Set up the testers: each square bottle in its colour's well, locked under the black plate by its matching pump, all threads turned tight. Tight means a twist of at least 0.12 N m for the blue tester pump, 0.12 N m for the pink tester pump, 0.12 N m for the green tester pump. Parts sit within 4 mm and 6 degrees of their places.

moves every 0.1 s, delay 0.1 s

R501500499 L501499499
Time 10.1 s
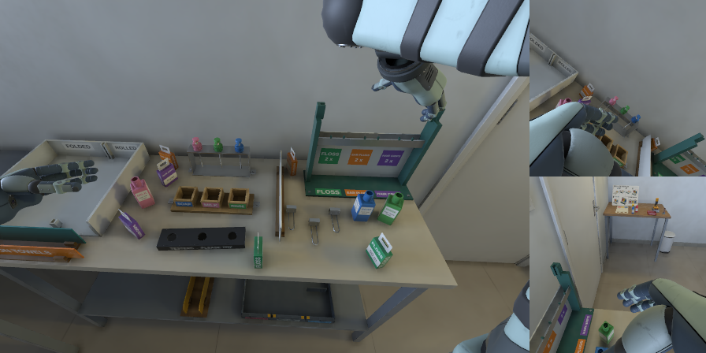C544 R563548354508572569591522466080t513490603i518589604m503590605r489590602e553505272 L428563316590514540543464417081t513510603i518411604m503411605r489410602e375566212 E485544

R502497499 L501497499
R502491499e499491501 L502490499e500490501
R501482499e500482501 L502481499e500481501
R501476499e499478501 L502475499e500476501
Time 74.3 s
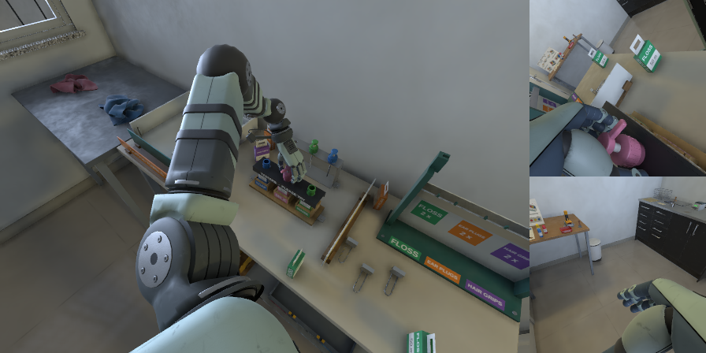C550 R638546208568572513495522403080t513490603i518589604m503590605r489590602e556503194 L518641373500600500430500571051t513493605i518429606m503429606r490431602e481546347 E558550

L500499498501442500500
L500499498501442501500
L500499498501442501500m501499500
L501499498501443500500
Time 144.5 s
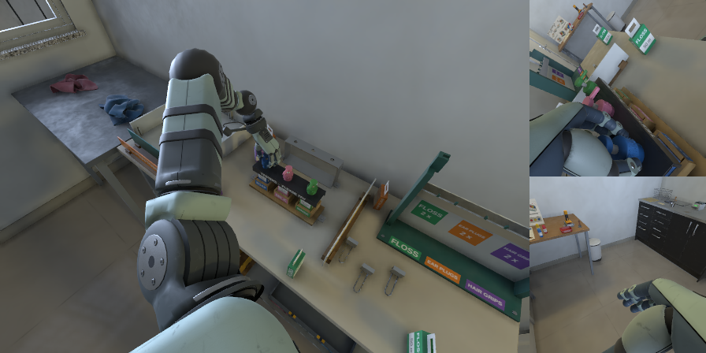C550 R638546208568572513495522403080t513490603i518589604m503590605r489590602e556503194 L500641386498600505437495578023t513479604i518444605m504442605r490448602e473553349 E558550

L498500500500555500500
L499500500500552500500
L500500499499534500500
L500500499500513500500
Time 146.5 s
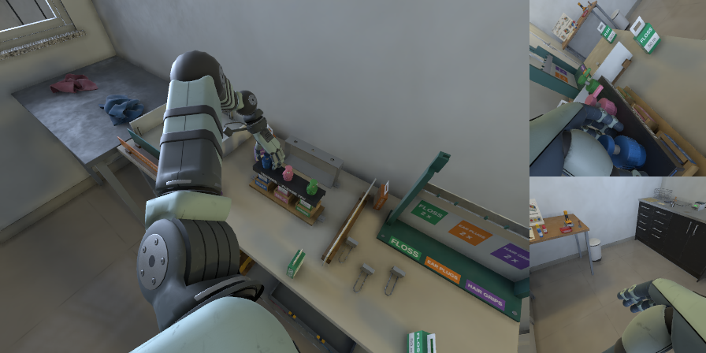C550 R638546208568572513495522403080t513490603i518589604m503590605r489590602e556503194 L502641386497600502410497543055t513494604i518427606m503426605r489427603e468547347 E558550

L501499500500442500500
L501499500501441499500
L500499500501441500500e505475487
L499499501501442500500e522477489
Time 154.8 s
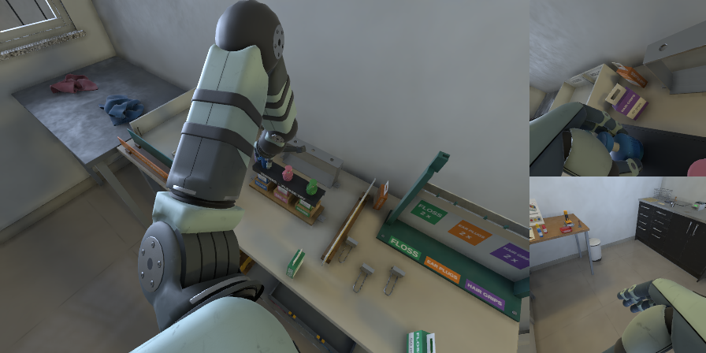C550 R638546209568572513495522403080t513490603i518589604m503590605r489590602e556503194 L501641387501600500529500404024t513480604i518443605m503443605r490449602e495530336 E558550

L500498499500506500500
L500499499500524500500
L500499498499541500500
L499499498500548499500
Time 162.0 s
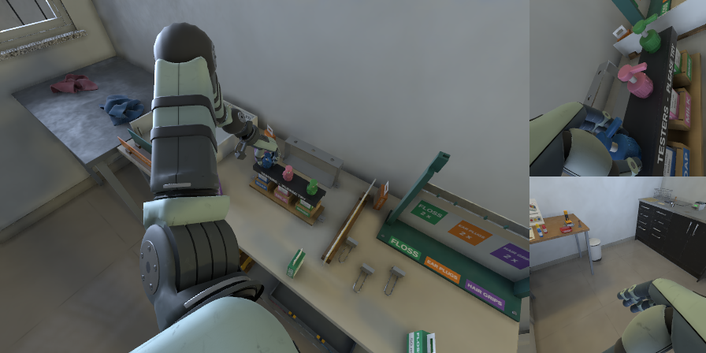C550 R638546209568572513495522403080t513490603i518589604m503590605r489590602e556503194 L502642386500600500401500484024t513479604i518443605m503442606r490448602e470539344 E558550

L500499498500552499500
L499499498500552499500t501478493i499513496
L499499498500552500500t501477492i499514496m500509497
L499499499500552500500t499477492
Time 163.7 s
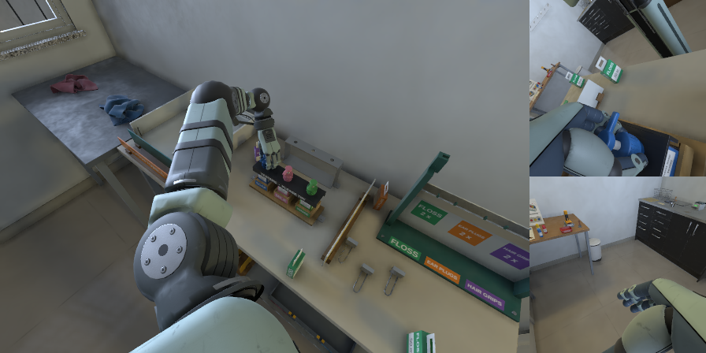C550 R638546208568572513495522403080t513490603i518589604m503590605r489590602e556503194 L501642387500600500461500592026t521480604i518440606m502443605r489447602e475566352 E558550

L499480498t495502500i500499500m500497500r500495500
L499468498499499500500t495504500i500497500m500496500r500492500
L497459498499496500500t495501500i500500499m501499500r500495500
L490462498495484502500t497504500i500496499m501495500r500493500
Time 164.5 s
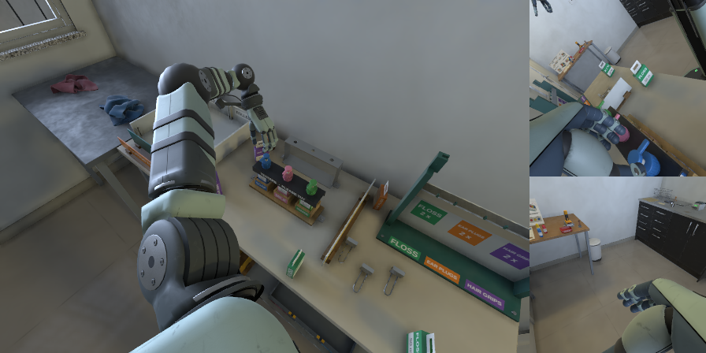C550 R638546208568572513495522403080t513490603i518589604m503590605r489590602e556503194 L493622387498599485424508565040t513486604i518434605m503435605r489435602e457556348 E558550

L476488500487461505500t500501500i500499500m500499500r500499500
L477488499488462504500t500504500i500496500m500496500r500496500
L479488500490465504500t500507500i500494500m500494500r500494500e481493490
L478489500490466504500t500503500i500498500m500497500r500497500e490497494
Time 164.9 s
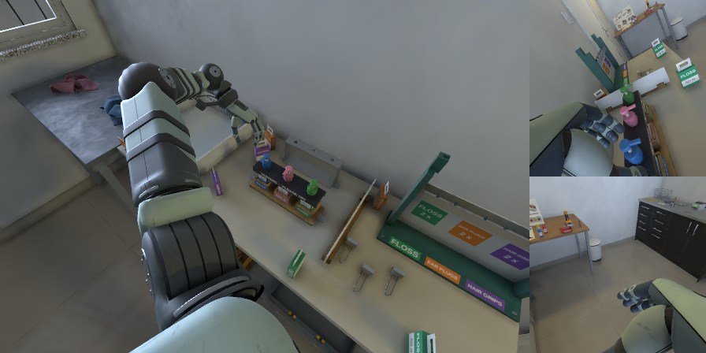C550 R638546208568572513495522403080t513490603i518589604m503590605r489590602e557503194 L485618387505595470402511518044t513489604i518432605m503432605r489432602e448553344 E558550

L476489500488463504500t500504500i500496500m500496500r500496500e496491494
L477489499488465504500i500499500m500499500r500499500e501483494
L481490498490472503500t500505500i500495500m500495500r500495500e504482493
L488494498494481502500
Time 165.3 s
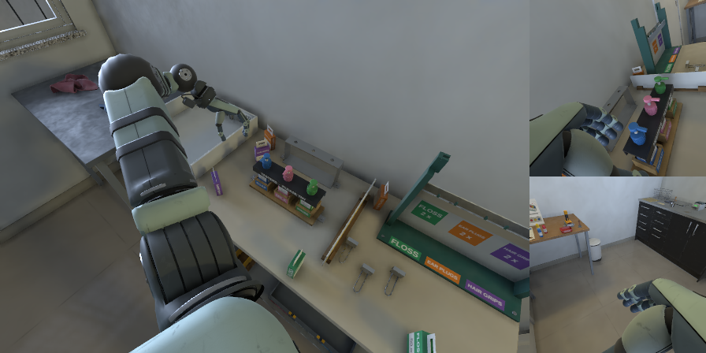C550 R638546208568572513495522403080t513490603i518589604m503590605r489590602e557503194 L475613387519590460408503461055t513494604i518427605m503427605r489427602e446546340 E558550

L494497498497491501500
hold
Lt500501500
hold
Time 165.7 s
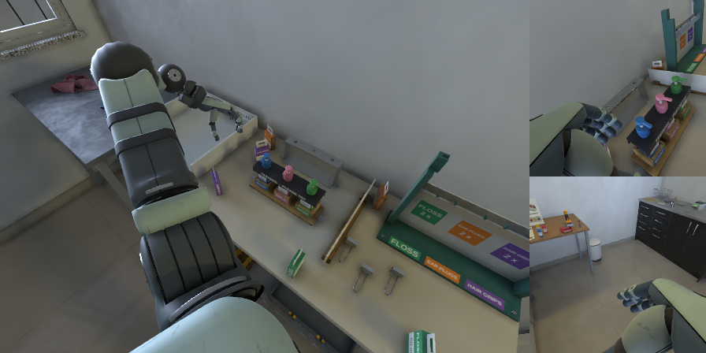C550 R638546208568572513495522403080t513490603i518589604m503590605r489590602e557503194 L473612387523588459413500450061t513497604i518423605m503424605r489423602e446544340 E558550

hold
hold
L500498497
hold
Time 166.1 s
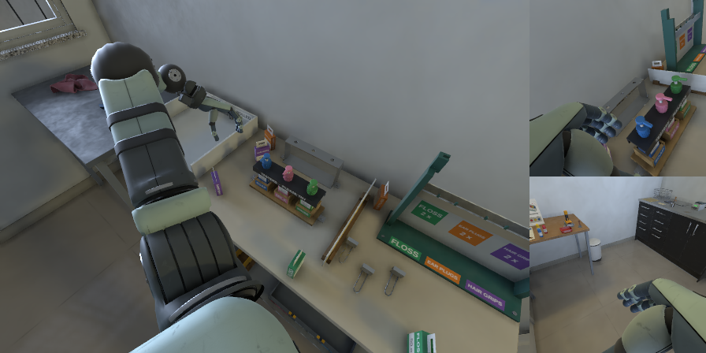C550 R638546208568572513495522403080t513490603i518589604m503590605r489590602e557503194 L473612387523588459413500450062t513498604i518423605m503424605r489423602e446544339 E558550

hold
hold
hold
hold
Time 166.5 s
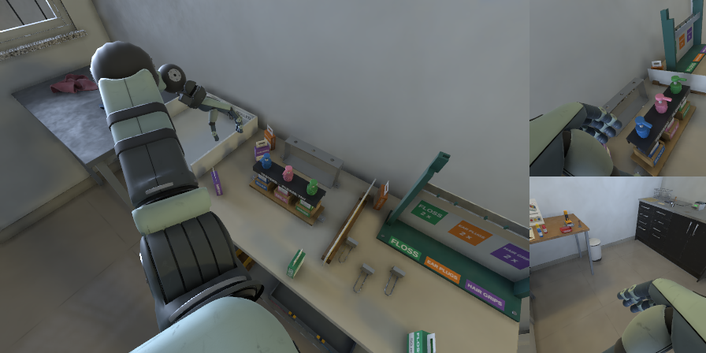C550 R638546208568572513495522403080t513490603i518589604m503590605r489590602e557503194 L473612387523588459413500450062t513498604i518423605m503424605r489423602e446544339 E558550

hold
hold
hold
hold
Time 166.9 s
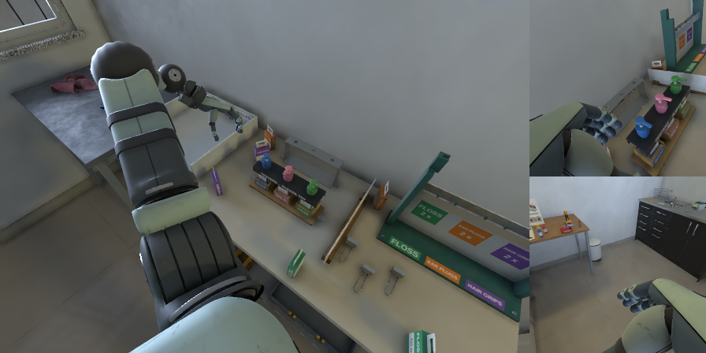C550 R638546208568572513495522403080t513490603i518589604m503590605r489590602e557503194 L473612387523588459413500450062t513498604i518423605m503424605r489423602e446544339 E558550

done
